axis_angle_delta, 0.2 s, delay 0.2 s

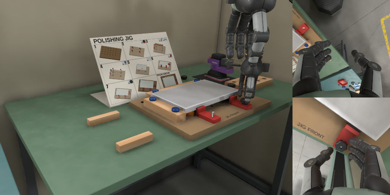R 290 -73 71, 1 0 -100, -8 -100 0, 40, tips 0 -31 145, 23 27 146, 0 27 146, -23 27 146. L 382 333 304, 0 0 -100, -19 98 0, 54, tips 0 37 145, 23 -35 146, 0 -35 146, -23 -35 146. Base. Camera 475 886 405, 20 -91 -36, -98 -22 0

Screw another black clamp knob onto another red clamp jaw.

right position: 0.0 0.2 0.0; rotation: -0.01 0.00 1.00 47.2; gripper: 3.8; thumb: 0.0 0.1 0.0; index: 0.0 0.0 0.0; middle: 0.0 0.0 0.0; ring: 0.0 0.0 0.0
left position: -0.1 0.1 0.0; rotation: 0.06 -1.00 0.05 0.1; gripper: 5.4; thumb: 0.0 0.1 0.0; index: 0.0 -0.1 0.0; middle: 0.0 0.0 0.0; ring: 0.0 0.0 0.0
base: 0.0 0.0 0.0
